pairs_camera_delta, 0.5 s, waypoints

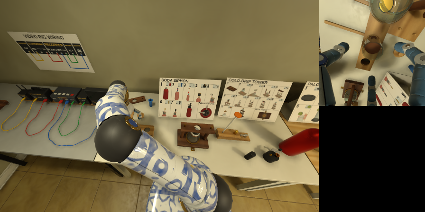R -180 82 728, 1 64 77, 29 -74 61, 99, tips 0 -57 147, 50 29 147, -49 28 146. Base. Camera 1601, 0 -64 -77

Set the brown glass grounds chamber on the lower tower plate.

position x=-2 y=+7 z=+12 rotation rx=+0.1 ry=-0.4 rz=+0.4 grip=+1 thumb thumb_x=+0 thumb_y=+0 thumb_z=+0 index index_x=+0 index_y=+0 index_z=+0 middle middle_x=+1 middle_y=+1 middle_z=+0 | base forward=+0 left=+0 turn_left=+0.0
